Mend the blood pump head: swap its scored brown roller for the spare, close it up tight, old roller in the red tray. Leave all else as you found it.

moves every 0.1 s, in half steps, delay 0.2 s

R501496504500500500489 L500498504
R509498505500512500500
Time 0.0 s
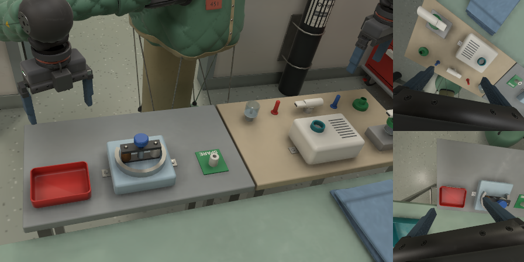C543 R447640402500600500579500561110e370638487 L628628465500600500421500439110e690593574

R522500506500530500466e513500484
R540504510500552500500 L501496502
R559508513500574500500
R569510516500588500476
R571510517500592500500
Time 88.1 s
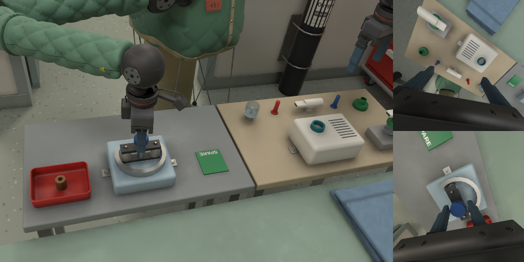C543 R488665410500600500531500405043e381629474 L628628465500600500421500439110e690594573

R499494503500394500500
R501496504500394500500
R501498504500396500500
R499496503500392500500
R499496503500392500500
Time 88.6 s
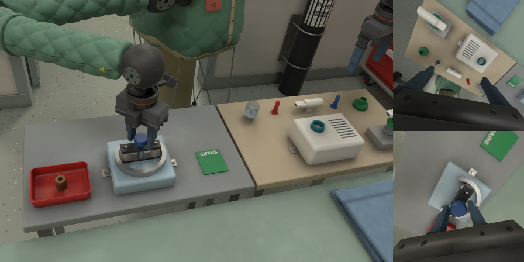C543 R489665410500600500596500473043e381629473 L628628465500600500421500439110e690594573

R500496504500396500500
R500496504500396500500
R499496503500394500500
R499496503500392500500
R500496504500392500500
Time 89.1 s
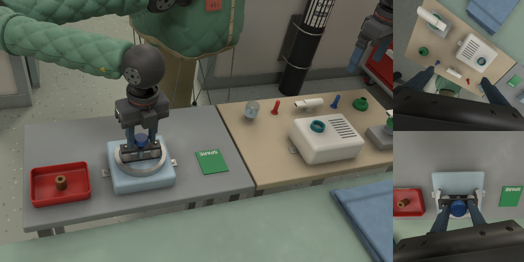C543 R488665410500600500581500558043e381629473 L628628465500600500421500439110e690594573

R500496504500392500500e504492494
R499496503500394500500
R499498503500390500500
R501496504499392498500
R500496504500394500500
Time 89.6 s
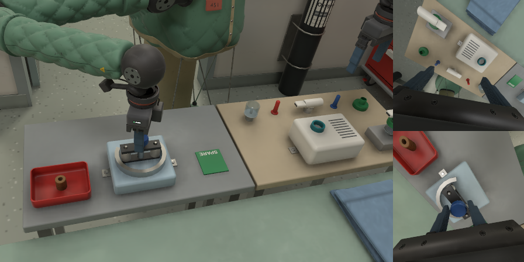C543 R488665409500600500485499599043e381629473 L628628465500600500421500439110e690594573

R499496503498394501500
R501496502500394500500
R500496504500394500500
R500496504500394500500
R500496504500394500500
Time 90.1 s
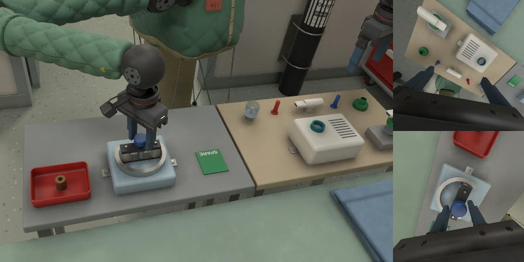C543 R488665409500600500409500542043e381629473 L628628465500600500421500439110e690594573

R499496503499396498500
R499496503499410498500
R499496503500428500460
R501496504500460500460
R501496504500484500460
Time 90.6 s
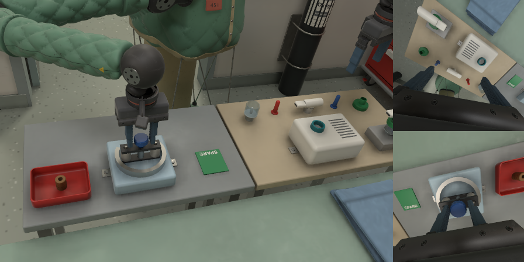C543 R488665410500600500409500460043e381630474 L628628465500600500421500439110e690594573

hold
R500496504500500500490
R500496504500502500490
R500496504500502500490
hold
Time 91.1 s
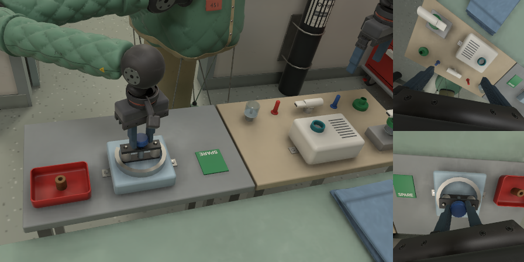C543 R488665410500600500417500444032e381629474 L628628465500600500421500439110e690594573

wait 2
R500496504500546500500
R500496504500592500500
R500496504500610500500
R500496504500612500500
R500496504500614500500
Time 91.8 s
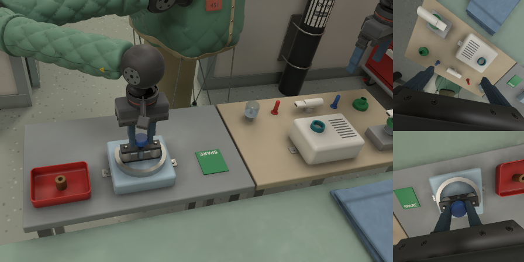C543 R488665409500600500401500484032e381629474 L628628465500600500421500439110e690594574

R500496504500612500500e508484493
R500496504500612500500
R500496504500610500500
R501496504500614500500
R501496504500610500500
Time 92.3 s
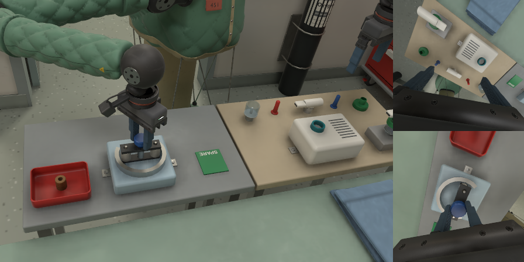C543 R488665410500600500437500578032e381630474 L628628465500600500421500439110e690594574

R501496504500612500500
R500496504500612500500
R500496504500610500500
R501496502500612500500
R501496502500612500500
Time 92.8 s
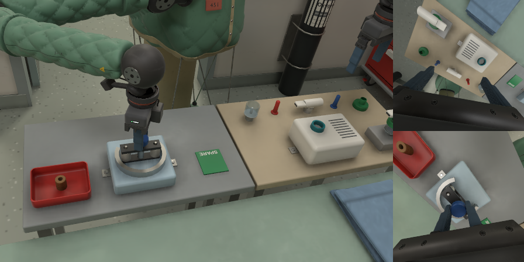C543 R488665410500600500535500594032e381629474 L628628465500600500421500439110e690594573

R501494502500614500500e506484493
R501494502500612500500
R501494502500614500500
R501494502499612498500
R501494502499612498500
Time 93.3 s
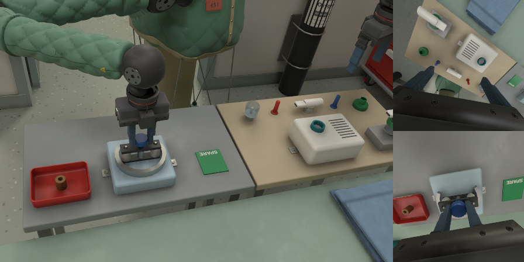C543 R488665410499600500596501527032e381629473 L628628465500600500421500439110e690594573

R499494503500608500500
R499494503500600500500
R501494502500594500500
R501494504498588501500
R501494504498580501500
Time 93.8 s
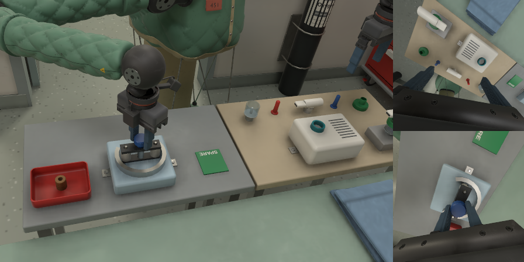C543 R488665410500600501569501428032e381629473 L628628465500600500421500439110e690594573

R501494502500574500500
R499496503499566498500
R499496503499556498500
R499496503500534500500
hold
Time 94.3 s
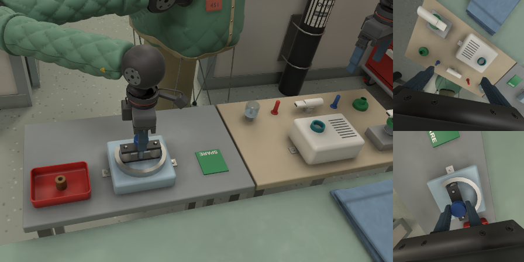C543 R489665410500600500511500401033e381629474 L628628465500600500421500439110e690594573

hold
R499496503500506500518
hold
hold
hold
R500494504
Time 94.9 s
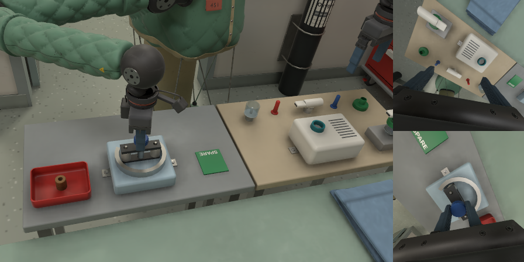C543 R488665409500600500503500400046e381629474 L628628465500600500421500439110e690594573

R500482504
R500468504498502501500
R497444503498506501500
R490420502500508500500
R471412497500508500500
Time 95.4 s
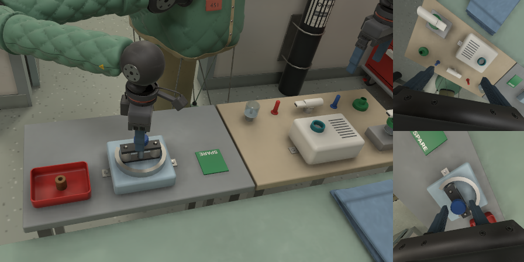C543 R488661410500600500500500400050e381627473 L628628465500600500421500439110e690594574

R451418491500508500500
R442426490500510500500
R442432490500508500500
R457452493501506502500
R473468498501504502500
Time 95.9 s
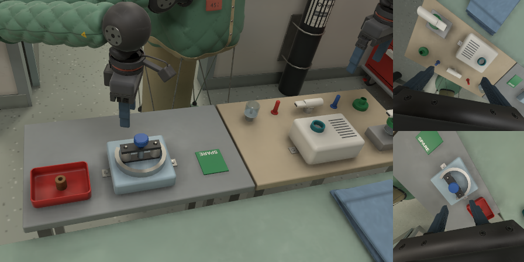C543 R478640407501600500492500400050e380630475 L628628465500600500421500439110e690594573

R490484502
hold
hold
hold
hold
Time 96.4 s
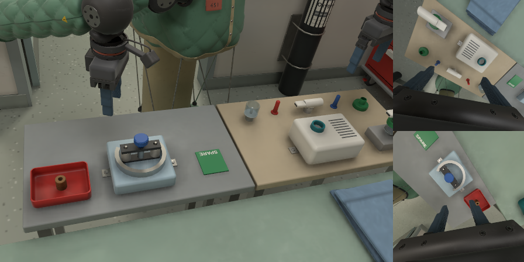C543 R473634406500600500490500401050e380630475 L628628465500600500421500439110e690594574

hold
R500496504
hold
hold
hold
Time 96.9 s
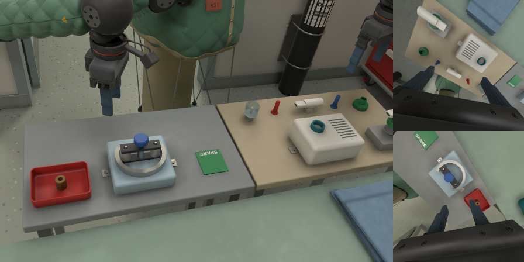C543 R473634406500600500490500401050e380630475 L628628465500600500421500439110e690594573

hold
hold
hold
hold
hold
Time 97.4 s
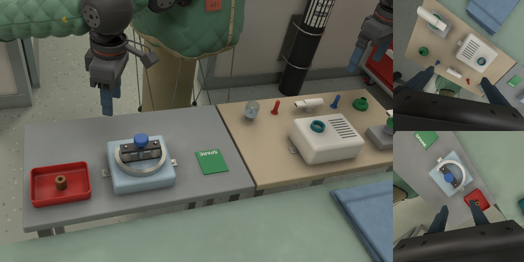C543 R473634406500600500490500401050e380630475 L628628465500600500421500439110e690594573

done
